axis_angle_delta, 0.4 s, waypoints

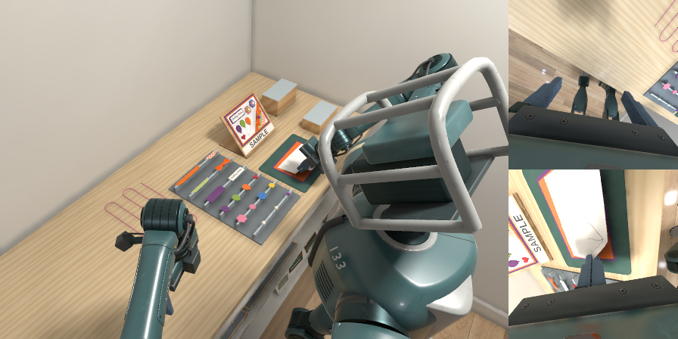R 251 -473 39, 47 -14 -87, -82 30 -49, 0. L 402 110 229, 0 0 -100, 0 -100 0, 110. Base. Camera 173 420 920, 18 -68 -71, -96 -29 2

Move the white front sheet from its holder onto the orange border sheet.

right position: 0.2 -0.1 0.0; rotation: 0.46 -0.62 0.63 0.8
left position: 0.0 0.0 0.0
base: 0.0 0.0 0.0
